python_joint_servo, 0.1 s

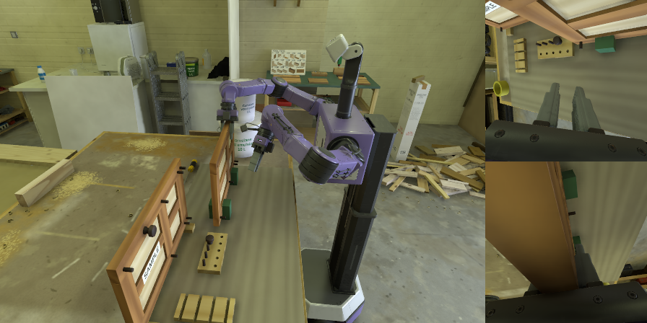R joints 112 19 83 72 95 94 114, 554 11 284, 0 38 -93, -100 0 0, 28. L joints 128 57 76 129 32 144 -9, 415 265 279, 30 46 -83, -19 -83 -53, 23. Torso joints 788. Base. Camera 363 1205 866, 9 -86 -51, -100 -10 0
right.servo_j([1.959, 0.336, 1.441, 1.257, 1.660, 1.648, 1.983])
right.gripper.move(0.028)
left.servo_j([2.236, 0.994, 1.321, 2.256, 0.562, 2.512, -0.150])
left.gripper.move(0.023)
torso.move(0.788)
base.move(0.000, 0.000, 0.000)

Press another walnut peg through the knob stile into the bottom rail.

right.servo_j([1.932, 0.337, 1.441, 1.257, 1.664, 1.622, 1.985])
right.gripper.move(0.018)
left.servo_j([2.191, 1.111, 1.350, 2.206, 0.592, 2.486, -0.090])
torso.move(0.787)
